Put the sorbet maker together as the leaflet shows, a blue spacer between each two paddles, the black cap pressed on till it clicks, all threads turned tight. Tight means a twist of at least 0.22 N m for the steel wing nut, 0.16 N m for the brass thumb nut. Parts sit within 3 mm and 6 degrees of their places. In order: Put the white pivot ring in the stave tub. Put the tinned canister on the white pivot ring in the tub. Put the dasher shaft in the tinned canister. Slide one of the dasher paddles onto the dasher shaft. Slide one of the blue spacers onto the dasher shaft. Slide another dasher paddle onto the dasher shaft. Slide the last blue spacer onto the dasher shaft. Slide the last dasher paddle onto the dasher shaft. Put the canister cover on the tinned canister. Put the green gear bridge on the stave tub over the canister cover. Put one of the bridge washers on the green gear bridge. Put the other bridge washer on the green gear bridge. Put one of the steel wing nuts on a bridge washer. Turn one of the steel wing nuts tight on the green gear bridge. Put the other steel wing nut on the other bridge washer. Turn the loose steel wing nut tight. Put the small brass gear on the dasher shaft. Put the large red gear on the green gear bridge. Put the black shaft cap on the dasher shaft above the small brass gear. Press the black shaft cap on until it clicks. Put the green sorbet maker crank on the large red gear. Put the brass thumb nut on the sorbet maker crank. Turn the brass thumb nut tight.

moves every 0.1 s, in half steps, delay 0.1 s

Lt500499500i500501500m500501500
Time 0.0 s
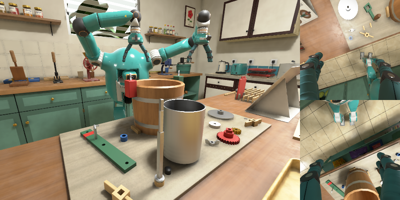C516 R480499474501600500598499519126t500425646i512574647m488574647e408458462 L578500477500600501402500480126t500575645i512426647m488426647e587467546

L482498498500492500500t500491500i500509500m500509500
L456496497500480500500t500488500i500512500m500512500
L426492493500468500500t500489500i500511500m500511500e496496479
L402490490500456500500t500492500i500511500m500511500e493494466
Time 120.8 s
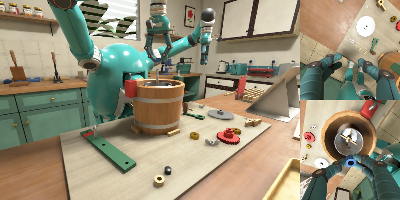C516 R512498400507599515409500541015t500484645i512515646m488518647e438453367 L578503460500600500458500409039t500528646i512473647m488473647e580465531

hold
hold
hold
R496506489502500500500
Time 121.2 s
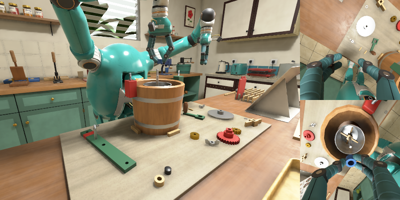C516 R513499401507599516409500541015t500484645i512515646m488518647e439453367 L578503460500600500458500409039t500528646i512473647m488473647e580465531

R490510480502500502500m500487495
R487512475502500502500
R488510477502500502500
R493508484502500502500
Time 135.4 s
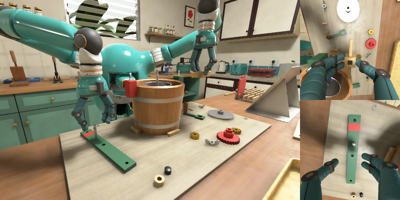C516 R461549351499600500564500577055t500463646i512536647m488536647e390473373 L551510396500600500550500413021t500519645i512481646m488481646e583464464

L385460501500494502500
L385458501500494502500
R498498500 L385460501500494502500e448458455
L385464501502494502500e440456455
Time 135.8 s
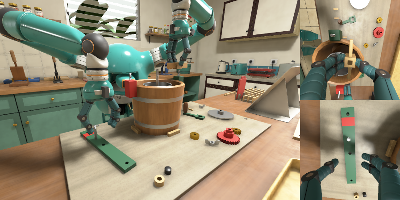C516 R464551351500600500569500573055t500463646i512536647m488536647e394474372 L527501396501600500554500416021t500519645i512481646m488481646e575458453

L387468502502494502500
L406486501
L429504500500496500500
L464510499
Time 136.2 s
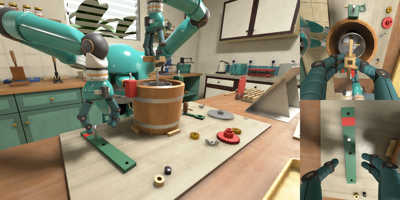C516 R463550351500600500568500573055t500463646i512536647m488536647e394474372 L505497396500600500557500418021t500519645i512481646m488481646e562450444

L488504500
hold
hold
hold
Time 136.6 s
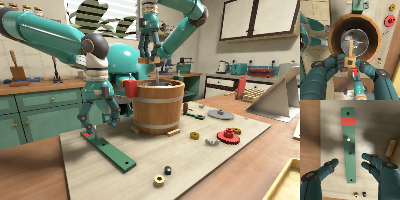C516 R464550351500600500568500573055t500463646i512536647m488536647e394474372 L502498396500600500558500418021t500519645i512481646m488481646e559449442

L515504499500498502500
L529508500500496502500
L536512501500494500500
L533510500502494500500
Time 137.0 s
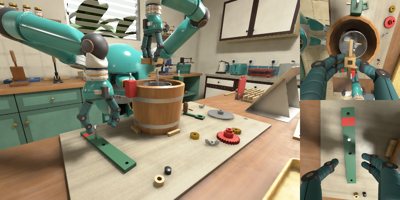C516 R463550351500600500568500573055t500463646i512536647m488536647e394474372 L505499396499600500560500420021t500519645i512481646m488481646e561450443

L522508500502496500500
L512504500
L504506501
L502510500
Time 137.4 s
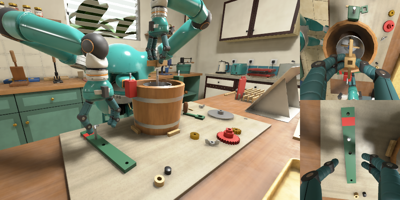C516 R463550351500600500568500573055t500463646i512536647m488536647e394474372 L510500396499600501562501421021t500519645i512481646m488481646e565452445

L500512500
L500512500
L500512500
L500510500500498500500
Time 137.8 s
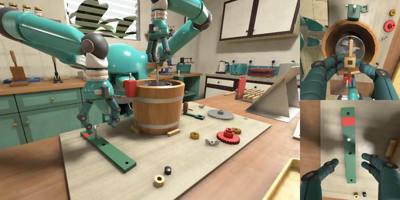C516 R463550351500600500568500573055t500463646i512536647m488536647e394474372 L510503396499600501561501421021t500519645i512481646m488481646e565453445

L500506500
hold
hold
hold
L500512500
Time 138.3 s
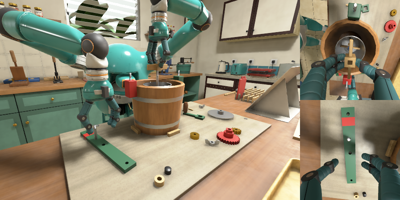C516 R463550351500600500568500573055t500463646i512536647m488536647e394474372 L510504396499600501562501422021t500519645i512481646m488481646e566453445

L500522500
L500522500
L500516500
L500514500e500498502
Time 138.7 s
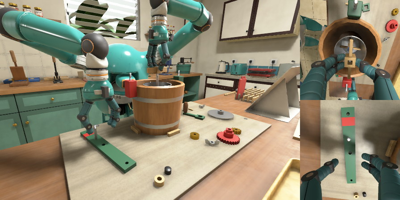C516 R464550351500600500568500573055t500463646i512536647m488536647e394474372 L510507396500600501562501422021t500519645i512481646m488481646e566454444

L500512500
L500506500
hold
hold
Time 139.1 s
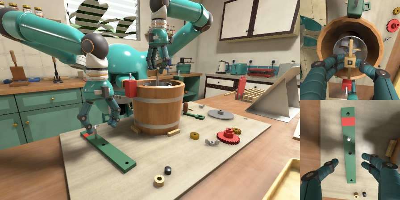C516 R463550351500600500568500573055t500463646i512536647m488536647e394474372 L510510396499600501562501422021t500519645i512481646m488481646e566454444

L500518500
L500536500
L500546500
L500542500
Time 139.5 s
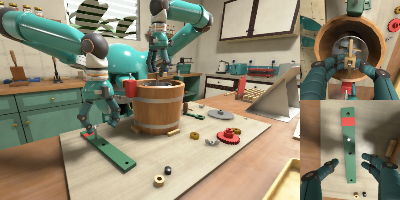C516 R463550351500600500568500573055t500463646i512536647m488536647e394474372 L510514396500600501562501422021t500519645i512481646m488481646e567456444

L500530500
L500518500
L500512500
L500512500
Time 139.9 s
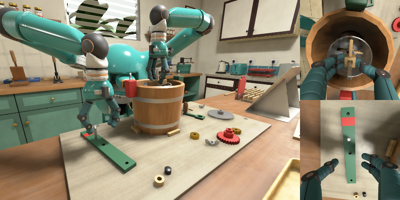C516 R463550351500600500568500573055t500463646i512536647m488536647e394474372 L510521396500600501562501422021t500519645i512481646m488481646e568458443

L500508500
hold
hold
L500504500500512500500
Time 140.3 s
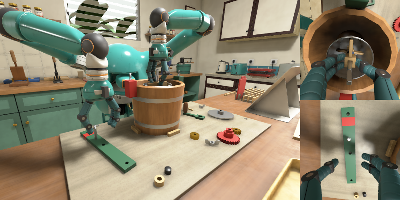C516 R464550351500600500568500573055t500463646i512536647m488536647e394474372 L510522396500600501562501422021t500519645i512481646m488481646e568459442

L500508500500522500500
L500508500500522500500
L500506500498518500500
hold
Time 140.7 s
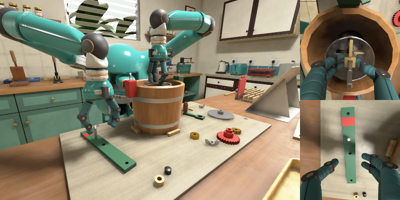C516 R464550351500600500568500573055t500463646i512536647m488536647e394474372 L510524396500600501553501415021t500519645i512481646m488481646e568460442

L500502500500504500500
hold
hold
hold
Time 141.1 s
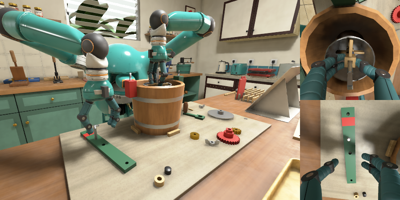C516 R463550351500600500568500573055t500463646i512536647m488536647e394474372 L510524396500600501548501412021t500519645i512481646m488481646e568461441

L500504500500486500500
L500508500500476500500
L500512500500482500500
L500514500
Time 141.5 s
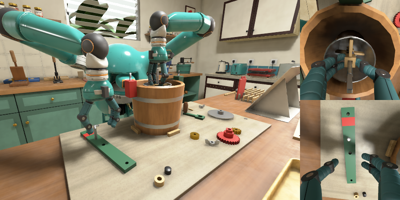C516 R464550351500600500568500573055t500463646i512536647m488536647e394474372 L510525396500600500557501418021t500519645i512481646m488481646e568461441

L500516500
L500516500e498500498
hold
hold
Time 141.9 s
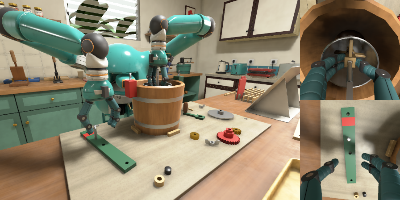C516 R464550351500600500568500573055t500463646i512536647m488536647e394474372 L510529396500600501558501419021t500519645i512481646m488481646e569462441

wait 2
Lt500491497i500508498m500508498
L500498500t500497499i500503499m500503499
L500496500t500501500i500499500m500499500
L500496500t500502500i500498500m500498500
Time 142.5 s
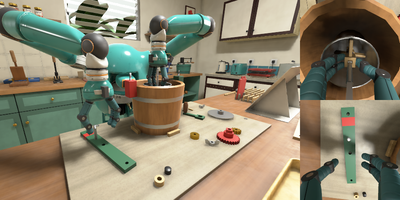C516 R463551351500600500568500573055t500463646i512536647m488536647e394474372 L510528396500600500558501419023t500520645i512481647m488481646e568461441

L500496500t500503500i500497500m500497500
L500492500t500504500i500496500m500496500
L500468500t500511500i500489500m500490500
L500440500m500490500
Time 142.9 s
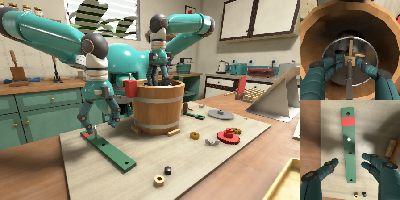C516 R464551351500600500568500573055t500463646i512536647m488536647e394474372 L510526396500600501558501419030t500524645i512477647m488477646e568461441

L500410500
L500390500
L500396500e479460514
L504416501
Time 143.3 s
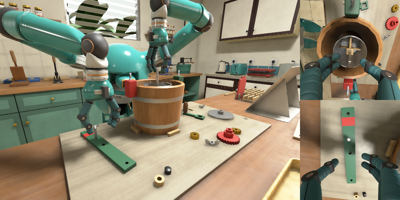C516 R464550351500600500568500573055t500463646i512536647m488536647e394474372 L510506396499600500558501419048t500533645i512468647m488468647e567455444

L517448506
L538478512
L571502521
L600516530
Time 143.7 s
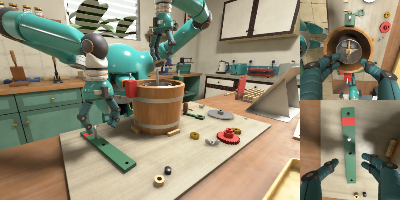C516 R463550351500600500568500573055t500463646i512536647m488536647e394474372 L516497398499600500558501419048t500533645i512468647m488468647e567451448

L611522535
L615526536e556534579
L613526535500500498500e547532581
L613526535
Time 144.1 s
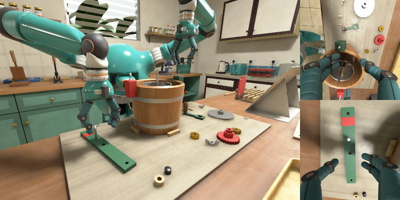C516 R464550351500600500568500573055t500463646i512536647m488536647e394474372 L540502406499600500558501419048t500533645i512468647m488468647e580459463

L613526535
L615526536
L615526536
L613528535498500498500
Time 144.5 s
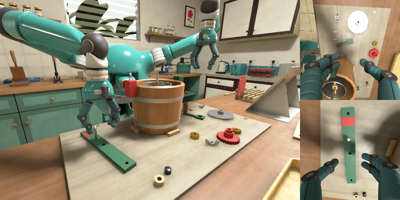C516 R464550351500600500568500573055t500463646i512536647m488536647e394474372 L564508414499600501558501419048t500533645i512468647m488468647e587467479

L609536534
L605548534
L590568528
L573588521
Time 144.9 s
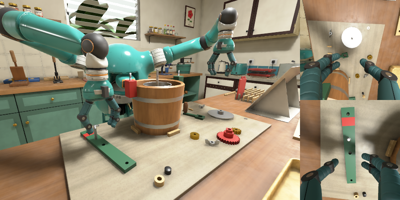C516 R464550351500600500568500573055t500463646i512536647m488536647e394474372 L587517421499600500558500419048t500533645i512468647m488468647e590474492

L546606513
L525614507
L509602504
L502578500
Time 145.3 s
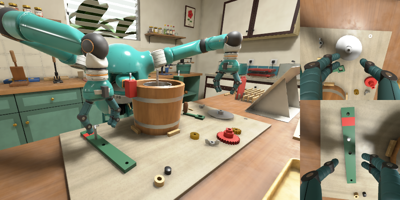C516 R463550351500600500568500573055t500463646i512536647m488536647e394474372 L596540424500600501558501419048t500533645i512468647m488468647e591478497

L498544500
L498514500
hold
L500500500
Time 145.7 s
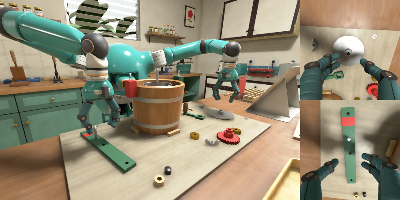C516 R463550351500600500568500573055t500463646i512536647m488536647e394474372 L596548424500600500558500419048t500533645i512468647m488468647e591479497

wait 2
L496526501
L493552503
L493562503
L496556501
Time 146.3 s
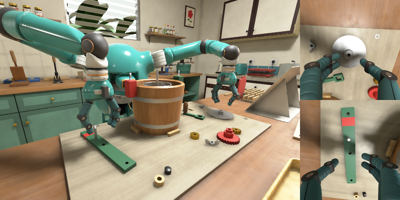C516 R463550351500600500568500573055t500463646i512536647m488536647e394474372 L595553424500600500558500419048t500533645i512468647m488468647e591479496

L498546502
L498534500
L500518500
L500506500
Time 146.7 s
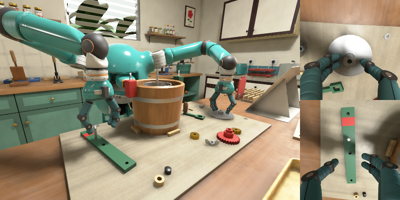C516 R464550351500600500568500573055t500463646i512536647m488536647e394474372 L595563424500600500558500419048t500533645i512468647m488468647e592481494

hold
L500500500
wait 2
Lt500495500i500505500m500505500
L498500500
Lt500495500i500505500m500505500
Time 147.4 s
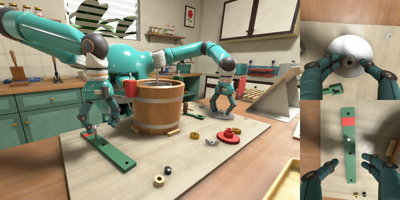C516 R463550351500600500568500573055t500463646i512536647m488536647e394474372 L595564424500600500558500419047t500532645i512469647m488469647e592481494

Lt500495500i500505500m500505500
Lt500495500i500505500m500505500
Lt500495500i500505500m500505500
Lt500495500i500505500m500505500
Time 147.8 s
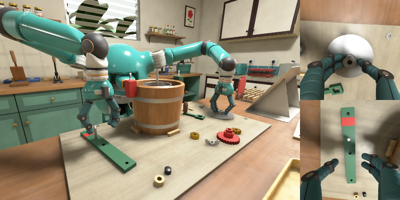C516 R463550351500600500568500573055t500463646i512536647m488536647e394474372 L595564424500600500558500419033t500525645i512475647m488475647e592481494

Lt500495500i500505500m500505500
Lt500501500i500505500m500505500
Li500501500m500505500
L500502500t500496499i500502499m500501499
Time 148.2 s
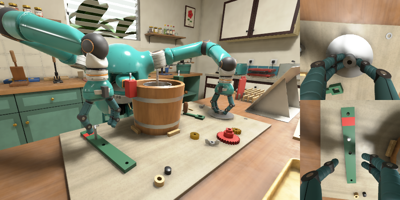C516 R463550351500600500568500573055t500463646i512536647m488536647e394474372 L595564424500600500558500419026t500523646i512480647m488481647e592481494

Lt500489497i500506498m500504498
Lt500484495i500510497m500508497
Lt500484494i500512496m500511497
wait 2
Li500512496
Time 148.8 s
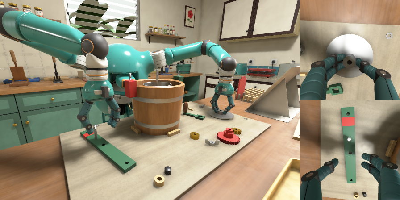C516 R463550351500600500568500573055t500463646i512536647m488536647e394474372 L595564424500600500558500418022t500521645i512481646m488482646e592481494

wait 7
L500466500
L500432500
L500402500
L500390500
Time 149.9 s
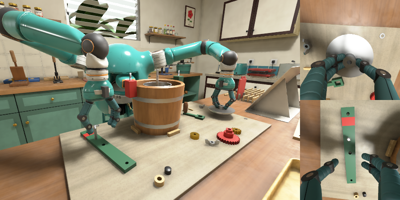C516 R464550351500600500568500573055t500463646i512536647m488536647e394474372 L595555424500600500558500419022t500520645i512481647m488482646e592480496

L496384497
L487386493
L471392484
L454404474
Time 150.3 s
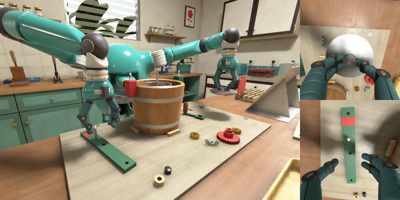C516 R464550351500600500568500573055t500463646i512536647m488536647e394474372 L593530423500600500558500419022t500520645i512481647m488482646e591477498

L434420462e498480449
L419436455e494472440
L410452449e492474431
L405464446e489476424
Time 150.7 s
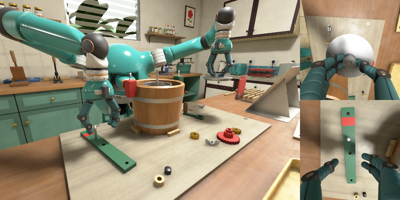C516 R464551351500600500568500573055t500463646i512536647m488536647e394474372 L578514415500600500558500419022t500520645i512481647m488482646e590473488

L403470446e483476421
L403470446e477474420
L404470448e471474421
L403468446e463470419
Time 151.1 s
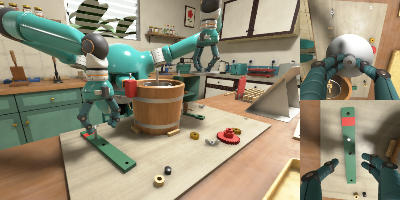C516 R464551351500600500568500573055t500463646i512536647m488536647e394474372 L557507403501600500558500419022t500520645i512481647m488482646e586468471

L403470446
L403470446
L403468446
L404470448500500502500
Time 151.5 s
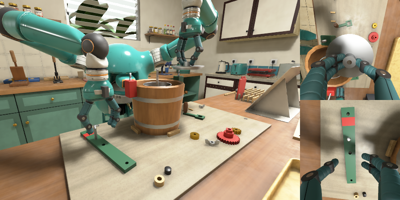C516 R464550351500600500568500573055t500463646i512536647m488536647e394474372 L536501391501600500558500419022t500520645i512481647m488482646e577462453

L403472446e428472430
L404478448
L421496457
L443512468
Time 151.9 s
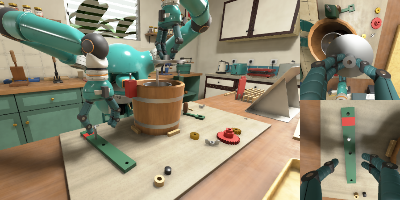C516 R463550351500600500568500573055t500463646i512536647m488536647e394474372 L516496380500600500558500419022t500520645i512481647m488482646e562457438

L473512482
hold
hold
hold
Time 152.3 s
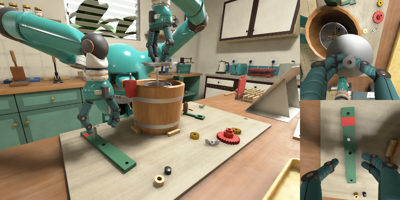C516 R464550351500600500568500573055t500463646i512536647m488536647e394474372 L510498377500600500558500419022t500520645i512481647m488482646e556457432

hold
L500500520t500486495m500511496
L498502538500500502500
L499502547
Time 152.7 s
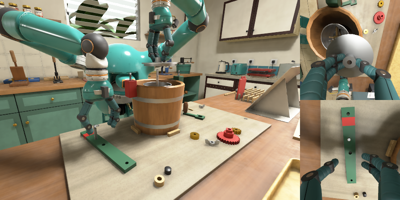C516 R463551351500600500568500573055t500463646i512536647m488536647e394474372 L510498379500600500558500419022t500520645i512481647m488482646e557457433

L499502547502500502500
L499502547
L499504547502500502500
L499504545
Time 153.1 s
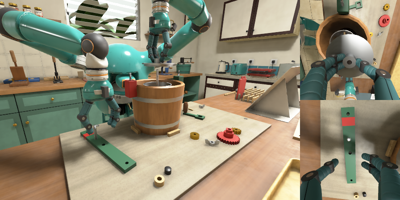C516 R463551351500600500568500573055t500463646i512536647m488536647e394474372 L510499389499600500558501419022t500520645i512481647m488482646e563457439

L500504541500500502500
L499504526
L500508510
L500510500
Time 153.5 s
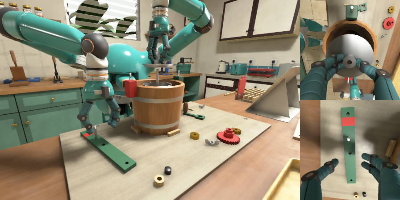C516 R464550351500600500568500573055t500463646i512536647m488536647e394474372 L510500396498600499558501419022t500520645i512481647m488482646e567457443

L500512498
L500512500
L500510500
hold
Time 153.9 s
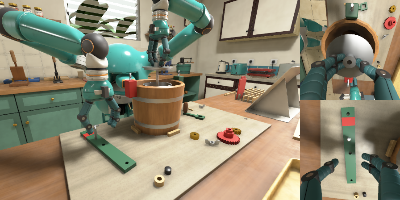C516 R463550351500600500568500573055t500463646i512536647m488536647e394474372 L510503396498600500558501419022t500520645i512481647m488482646e568458443

L500500500
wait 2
L500510500e500498502
L500522500
L500520500
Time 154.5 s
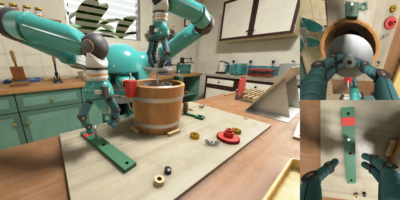C516 R464551351500600500568500573055t500463646i512536647m488536647e394474372 L510504396498600500558501419022t500520645i512481647m488482646e568458443

L500514500
L500512500
L500512500
hold
